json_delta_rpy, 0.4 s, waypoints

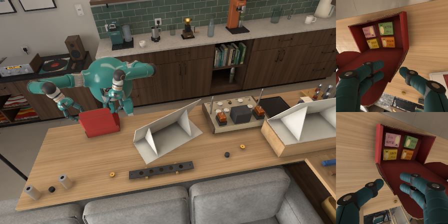R 583 -201 1047, 23 38 -90, -14 92 35, 30, tips 0 -24 146, 12 23 146, -12 23 147. L 599 12 1049, 17 -41 -90, 31 89 -35, 28, tips 0 22 145, 12 -23 147, -12 -23 147. Base. Camera 1585 132 1854, -71 17 -68, 30 95 -7

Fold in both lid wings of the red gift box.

{"right": {"position": {"x": 2.4, "y": -32.1, "z": 15.2}, "rotation": {"roll": -1.8, "pitch": -8.8, "yaw": 28.3}, "thumb": {"thumb_x": 0.0, "thumb_y": 0.3, "thumb_z": -0.2}, "index": {"index_x": 0.0, "index_y": 0.3, "index_z": -0.3}, "middle": {"middle_x": 0.0, "middle_y": 0.2, "middle_z": -0.1}}, "left": {"position": {"x": 8.8, "y": 32.3, "z": 12.1}, "rotation": {"roll": -6.0, "pitch": -13.8, "yaw": -28.9}, "grip": 0.24, "thumb": {"thumb_x": 0.0, "thumb_y": 1.6, "thumb_z": -0.2}, "index": {"index_x": 0.0, "index_y": 0.0, "index_z": 0.1}, "middle": {"middle_x": 0.0, "middle_y": 0.3, "middle_z": -0.3}}, "base": {"forward": 0.0, "left": -0.1, "turn_left": 0.0}}
